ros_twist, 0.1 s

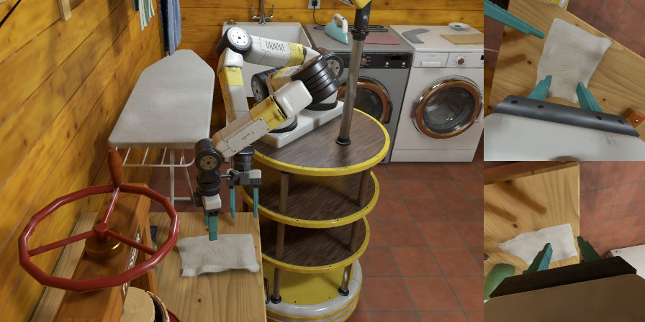R -76 456 83, -37 33 -87, -66 -75 0, 60. L -72 600 106, 0 -1 -100, -85 52 0, 60. Camera -846 1279 986, 59 -61 -53, -72 -70 1

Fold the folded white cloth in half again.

right_twist: {linear: {x: -0.015, y: 0.026, z: -0.016}, angular: {x: -0.01, y: -0.02, z: 0.30}}
right_gripper: {position: 0.060}
left_twist: {linear: {x: -0.117, y: -0.013, z: 0.013}, angular: {x: -0.09, y: -0.05, z: 1.18}}
left_gripper: {position: 0.060}
